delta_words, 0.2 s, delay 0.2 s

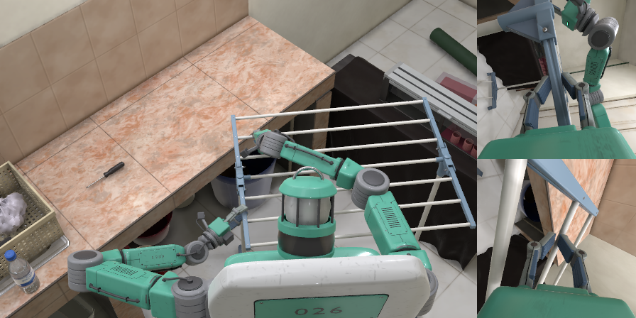R 4 1663 1395, -25 68 69, -23 -73 64, 7. L -45 1670 1095, 70 -1 71, -1 -100 1, 19. Base. Camera 1821, -3 79 62, 100 4 0

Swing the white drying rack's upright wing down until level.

R down 6 away 1 tipaway 0 open 1 L down 1 tipaway 0 close 6 B500500500
